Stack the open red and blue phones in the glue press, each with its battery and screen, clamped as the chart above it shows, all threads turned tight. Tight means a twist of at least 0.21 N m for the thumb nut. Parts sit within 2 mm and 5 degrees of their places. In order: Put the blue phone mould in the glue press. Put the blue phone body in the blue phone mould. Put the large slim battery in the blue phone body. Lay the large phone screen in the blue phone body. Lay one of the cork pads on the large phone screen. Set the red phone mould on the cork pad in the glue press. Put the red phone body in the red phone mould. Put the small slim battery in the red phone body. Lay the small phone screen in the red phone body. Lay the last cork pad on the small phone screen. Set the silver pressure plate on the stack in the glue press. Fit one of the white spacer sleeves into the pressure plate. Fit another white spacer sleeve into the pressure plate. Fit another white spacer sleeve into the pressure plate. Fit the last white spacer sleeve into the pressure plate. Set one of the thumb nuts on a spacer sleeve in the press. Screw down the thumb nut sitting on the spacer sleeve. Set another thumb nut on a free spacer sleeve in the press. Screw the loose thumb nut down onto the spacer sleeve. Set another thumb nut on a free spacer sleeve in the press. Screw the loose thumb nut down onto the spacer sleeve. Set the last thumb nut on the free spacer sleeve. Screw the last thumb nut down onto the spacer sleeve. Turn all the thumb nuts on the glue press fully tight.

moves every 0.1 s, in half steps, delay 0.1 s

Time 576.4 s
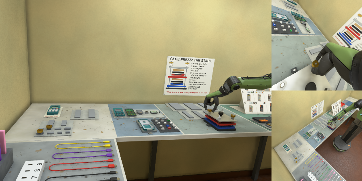C513 R627597566498600501427498568018t515524624i515570626m507544574r490540566e720541560

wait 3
R500500500
hold
hold
R500482500500508500500t500499500i500501500
R500466500500514500500
R499462498500514500500
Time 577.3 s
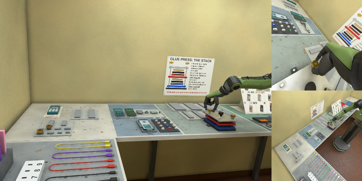C513 R627595566498600501429498571019t515524624i515570626m507544574r490540566e719541561

R499468498500512500500
R500482500
R500494500
hold
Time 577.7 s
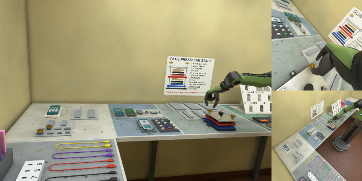C513 R627590566498600501434498575020t515523624i515571626m507544574r490540566e718540562

hold
B502500500
B506500501
B513500503
B521500506
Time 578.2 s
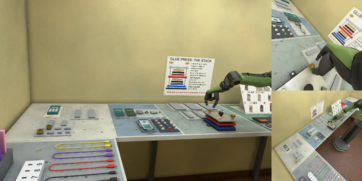C513 R626590566498600501434498575020t515523624i515571626m507544574r490540566e715540562

B528500507
B534500509
B540500510
B547501512
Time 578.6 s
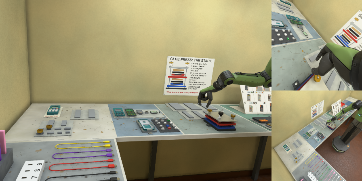C513 R611590564498600501432498574020t515523624i515571626m507544574r490540566e699540562

B552501513
B557501513
B561501513
B565501514
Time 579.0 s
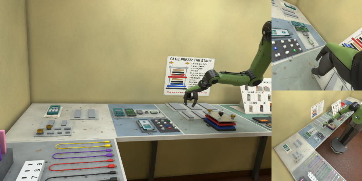C513 R584590559498600501430498571020t515523624i515571626m507544574r490540566e671540561

B568501515
B571501516
B573501517
B574501517
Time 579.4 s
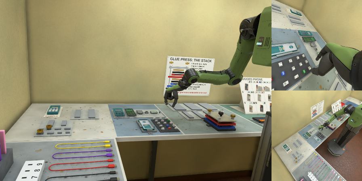C513 R551590553498600501426498568020t515523624i515571626m507544574r490540566e637540558

B574501518
B573501518
B572501517
B571501516
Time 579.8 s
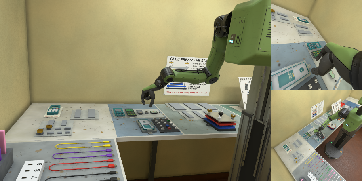C513 R515590544498600501423498564020t515523624i515571626m507544574r490540566e601540553

B569501516
B566501516
B562501515
B557501513
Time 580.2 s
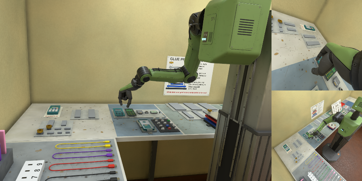C513 R483590534498600501420498560020t515523624i515571626m507544574r490540566e569540548

B552501512
B547501511
B542501509
B535500507
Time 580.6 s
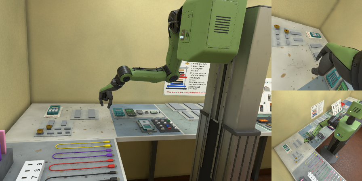C513 R459590525498600501418498557020t515523624i515571626m507544574r490540566e546541543

B528500505
B522500505
B515500504
B507500502
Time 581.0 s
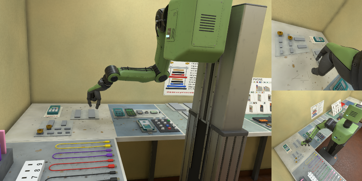C513 R447590520498600501417498556020t515523624i515571626m507544574r490540566e535541540

hold
hold
R478504490500494500500
R451512478500488500500
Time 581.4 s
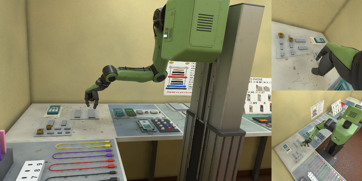C513 R446590520498600501417498555020t515523624i515571626m507544574r490540566e534542538

R426520467500484500500
R414522464500480500500
R410520461500480500500
R408520460500480500500
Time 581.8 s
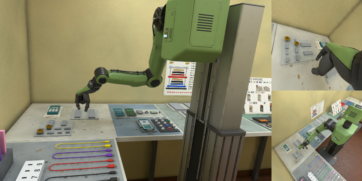C513 R430594513498600501410498544020t515523624i515571626m507544574r490540566e522549525

R408522460501482502500
R408522460501482502500
R411522463501484502500
R416520465500486500500
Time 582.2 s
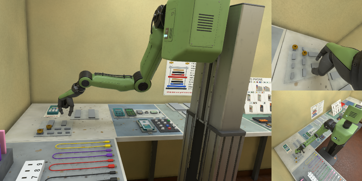C513 R410599504498600501405498531020t515523624i515571626m507544574r490540566e505550511

R430518470500488500500
R446518476501490502500
R467524486501492502500
R484526494
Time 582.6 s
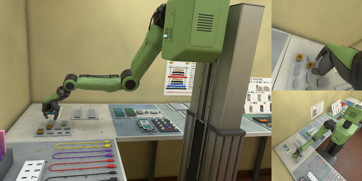C513 R396603498498600501403498523020t515523624i515571626m507544574r490540566e493547503

R496518500
hold
hold
R500498500500500500500
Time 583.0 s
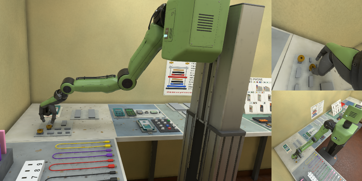C513 R395606498498600500402498522020t515523624i515571626m507544574r490540566e492546502

hold
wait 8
R502510504
R504520505
R504526505
